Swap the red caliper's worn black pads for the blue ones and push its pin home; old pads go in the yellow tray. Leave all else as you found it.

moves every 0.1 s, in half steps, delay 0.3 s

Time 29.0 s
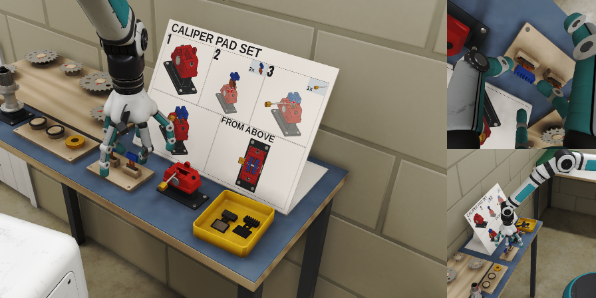C535 R457649465500600500440500580074t500469647i582473647m518525647r457560647l429477647e449518389

Rt500508500m496493500
hold
Rm496495500
hold
hold
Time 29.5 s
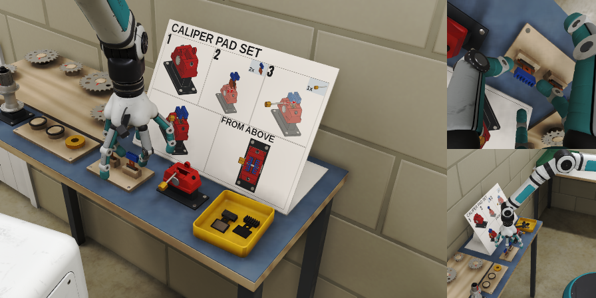C535 R457649465500600500440500580069t500473647i582473647m516522647r457560647l429477647e449518389

Rt500501499m498498499
Rt500502499m497496499
Rt500503499
Rm497495498
hold
Rm497495497
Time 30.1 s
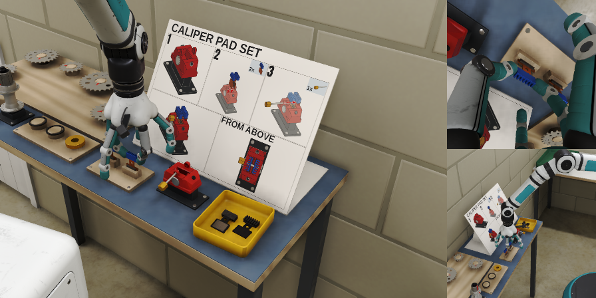C535 R457649465500600500440500580063t500478647i582473647m513518647r457560647l429477647e449518389

hold
Rt500503499m497495496
R501494498
R501476498
R501456496
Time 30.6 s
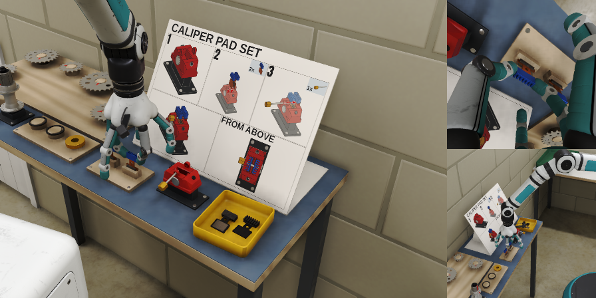C535 R457649465500600500440500580063t500477647i582473647m513518646r457560647l429477647e449518389

R506434495
R513424491
R536428484502500499500
R559446471503500497500
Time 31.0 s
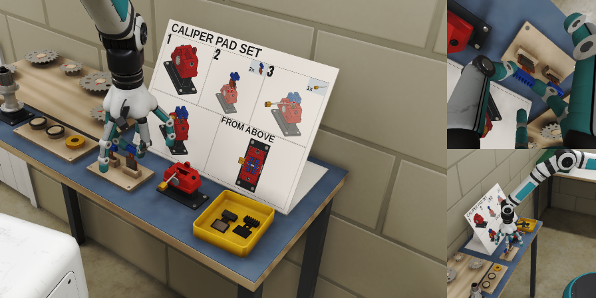C535 R457638465500600501440500580062t500477647i582473647m512518645r457560647l429477647e449511387

R578468461503500497500
R588486457503500497500
R590498458503500497500
R581506459
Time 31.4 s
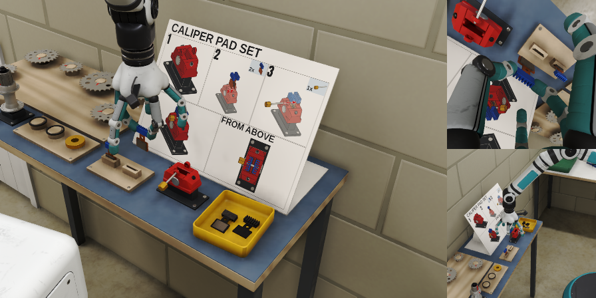C535 R468629460502600503440499580062t500477647i582473647m512518645r457560647l429477647e454499382

R552518472501500498500
R525528487
R506520495
R502506499
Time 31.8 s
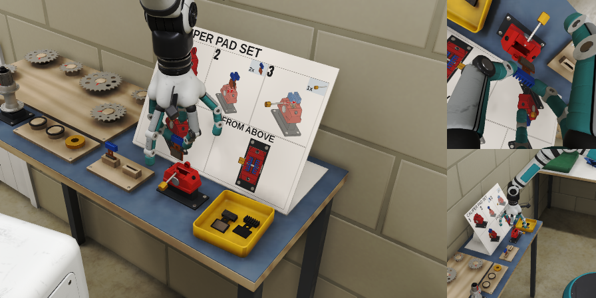C535 R484631452503600504440499580062t500477647i582473647m512518645r457560647l429477647e462497379

hold
R501498496
hold
hold
R498498499497496497500
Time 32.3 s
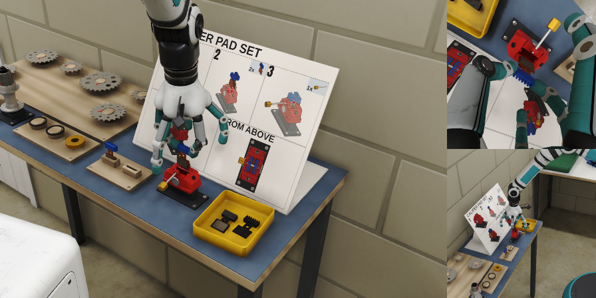C535 R485634452504600504440499580062t500477647i582473647m512518645r457560647l429477647e463499380

R498500499492494491500
R499502498
R501504498499498498500
R503506497
R501508496
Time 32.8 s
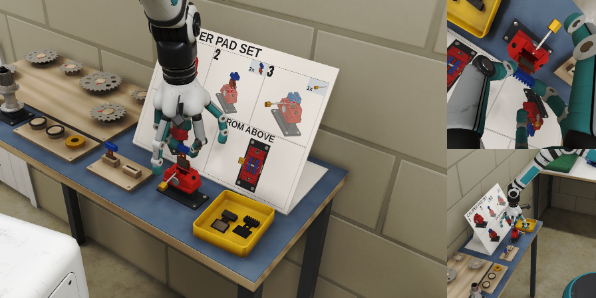C535 R485634452507600501438504579062t500477647i582473647m512518645r457560647l429477647e462500381

R501508498
R501508498
R501510498
R501512496
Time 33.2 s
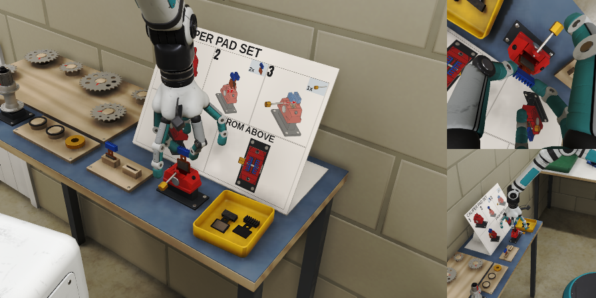C535 R485636452508600501438504578062t500477647i582473647m512518645r457560647l429477647e462502382

R501512496
R501512498
R501510498
R501506498
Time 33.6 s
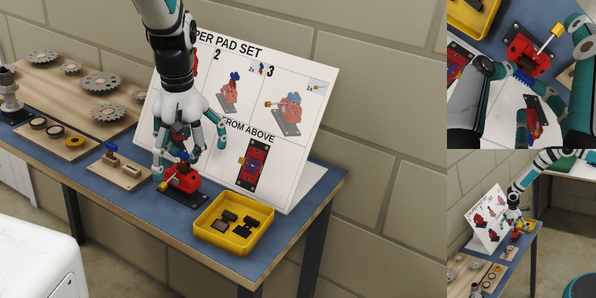C535 R485639452508600501438504578062t500477647i582473647m512518645r457560647l429477647e462504382

R502502499
hold
R501498496
hold
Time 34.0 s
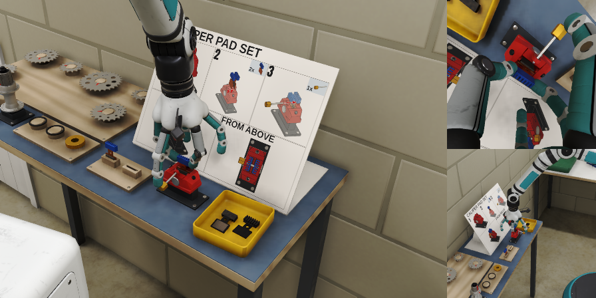C535 R485641452508600501438504578062t500477647i582473647m512518645r457560647l429477647e462505383

Rt500490500m504505499
Rt500490498
Rt500491497m504505499
Rt500495500m505507501
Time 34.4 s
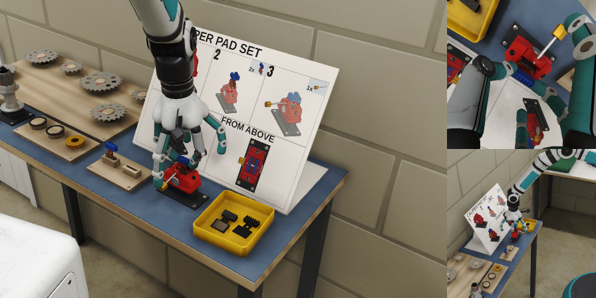C535 R485641452508600501438504578064t500476647i582473647m512518645r457560647l429477647e462505383

Rt500500501m503504502
Rt500502502m502502502
hold
Rt500502500m500499501
